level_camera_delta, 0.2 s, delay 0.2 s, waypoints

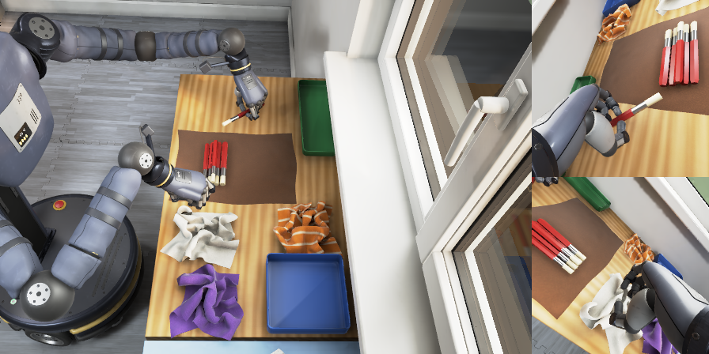R -126 994 654, 0 100 1, 99 0 15, 13, tips 17 27 106, 18 67 108, 6 43 74, -10 40 66, -21 39 59. L -1 1044 995, -4 100 6, -63 -7 77, 2, tips 17 -34 107, 18 -58 107, 7 -44 64, -10 -43 57, -22 -41 52. Base. Camera 1846, 4 80 59, 100 -5 0

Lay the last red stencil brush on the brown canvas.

R500500500500500500501t500500500i500500500m500500500r500500500l499500500 L489498477502485502498t500496499i501502499m500500500r500501500l500500501
